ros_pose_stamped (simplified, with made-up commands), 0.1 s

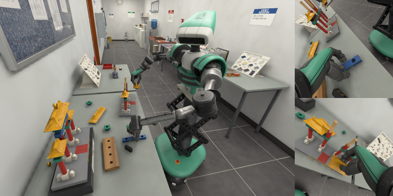R 419 -183 180, 0 0 -100, 99 -11 0, 7, tips 15 36 124, 24 58 125, 6 58 125, -10 42 56, -22 42 51. L 492 272 24, 0 0 -100, -1 100 0, 40, tips 15 -19 124, 24 -75 125, 6 -75 126, -10 -40 66, -22 -39 59. Base. Camera 584 909 672, -21 -84 -50, -98 22 3
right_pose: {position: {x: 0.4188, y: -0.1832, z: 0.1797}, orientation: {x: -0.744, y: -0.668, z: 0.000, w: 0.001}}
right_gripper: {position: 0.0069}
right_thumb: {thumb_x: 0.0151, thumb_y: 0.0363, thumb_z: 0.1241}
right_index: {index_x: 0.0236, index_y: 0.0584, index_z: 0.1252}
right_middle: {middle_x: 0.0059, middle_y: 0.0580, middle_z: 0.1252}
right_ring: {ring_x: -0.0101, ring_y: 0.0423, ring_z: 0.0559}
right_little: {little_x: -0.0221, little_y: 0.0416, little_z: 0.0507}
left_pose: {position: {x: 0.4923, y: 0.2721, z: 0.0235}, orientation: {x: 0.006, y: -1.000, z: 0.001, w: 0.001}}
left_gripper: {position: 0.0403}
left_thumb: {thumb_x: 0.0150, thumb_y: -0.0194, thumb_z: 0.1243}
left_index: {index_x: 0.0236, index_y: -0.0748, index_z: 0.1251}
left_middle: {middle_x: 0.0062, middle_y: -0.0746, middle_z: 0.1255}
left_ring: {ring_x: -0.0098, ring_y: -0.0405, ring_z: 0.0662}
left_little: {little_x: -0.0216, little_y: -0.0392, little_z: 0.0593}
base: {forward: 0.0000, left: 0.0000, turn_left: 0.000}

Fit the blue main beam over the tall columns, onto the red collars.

right_pose: {position: {x: 0.4186, y: -0.1833, z: 0.1798}, orientation: {x: -0.744, y: -0.668, z: -0.001, w: 0.001}}
right_gripper: {position: 0.0000}
right_thumb: {thumb_x: 0.0177, thumb_y: 0.0533, thumb_z: 0.1181}
right_index: {index_x: 0.0220, index_y: 0.0513, index_z: 0.1229}
right_middle: {middle_x: 0.0055, middle_y: 0.0502, middle_z: 0.1216}
right_ring: {ring_x: -0.0102, ring_y: 0.0426, ring_z: 0.0557}
right_little: {little_x: -0.0216, little_y: 0.0417, little_z: 0.0510}
left_pose: {position: {x: 0.4924, y: 0.2719, z: 0.0181}, orientation: {x: 0.006, y: -1.000, z: 0.001, w: -0.001}}
left_gripper: {position: 0.0319}
left_thumb: {thumb_x: 0.0154, thumb_y: -0.0243, thumb_z: 0.1238}
left_index: {index_x: 0.0236, index_y: -0.0731, index_z: 0.1251}
left_middle: {middle_x: 0.0062, middle_y: -0.0723, middle_z: 0.1246}
left_ring: {ring_x: -0.0098, ring_y: -0.0406, ring_z: 0.0656}
left_little: {little_x: -0.0213, little_y: -0.0386, little_z: 0.0585}
base: {forward: 0.0001, left: 0.0000, turn_left: 0.000}
